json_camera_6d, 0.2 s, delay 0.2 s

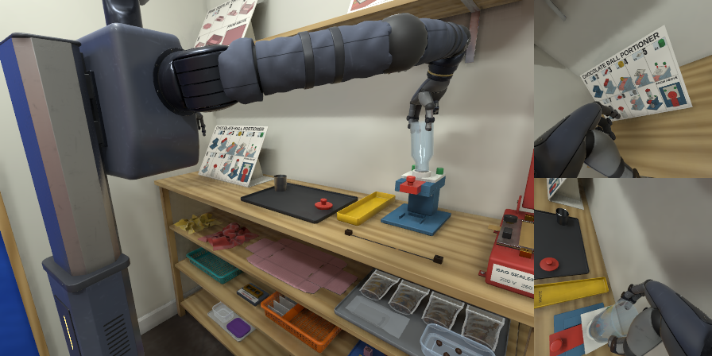R 443 -145 775, 3 100 8, 3 -8 100, 50, tips 14 13 124, 24 78 125, 7 79 125, -10 43 56, -22 41 51. L -298 -183 1153, 4 97 26, -31 26 -92, 72, tips 15 12 123, 15 -105 123, 6 -44 74, -10 -40 66, -21 -39 60. Base. Camera 348, -4 -97 -25
{"right": {"position": [0.443, -0.145, 0.775], "rotation": [-0.999, 0.027, 0.036, 0.034, -0.077, 0.996], "gripper": 0.050, "thumb": [0.014, 0.013, 0.124], "index": [0.024, 0.078, 0.125], "middle": [0.007, 0.079, 0.125], "ring": [-0.010, 0.043, 0.056], "little": [-0.022, 0.041, 0.051]}, "left": {"position": [-0.298, -0.183, 1.153], "rotation": [0.950, 0.041, -0.309, -0.309, 0.257, -0.916], "gripper": 0.072, "thumb": [0.015, 0.012, 0.123], "index": [0.015, -0.105, 0.123], "middle": [0.006, -0.044, 0.074], "ring": [-0.010, -0.040, 0.066], "little": [-0.021, -0.039, 0.060]}, "base": [0.000, 0.000, 0.000]}

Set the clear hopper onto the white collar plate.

{"right": {"position": [0.444, -0.140, 0.767], "rotation": [-0.999, 0.031, 0.037, 0.031, -0.179, 0.983], "gripper": 0.036, "thumb": [0.017, 0.037, 0.120], "index": [0.023, 0.065, 0.123], "middle": [0.007, 0.068, 0.122], "ring": [-0.010, 0.043, 0.055], "little": [-0.021, 0.041, 0.052]}, "left": {"position": [-0.298, -0.182, 1.154], "rotation": [0.950, 0.041, -0.309, -0.309, 0.256, -0.916], "gripper": 0.072, "thumb": [0.015, 0.013, 0.122], "index": [0.015, -0.105, 0.123], "middle": [0.006, -0.044, 0.073], "ring": [-0.010, -0.040, 0.066], "little": [-0.021, -0.039, 0.060]}, "base": [0.000, 0.000, 0.000]}
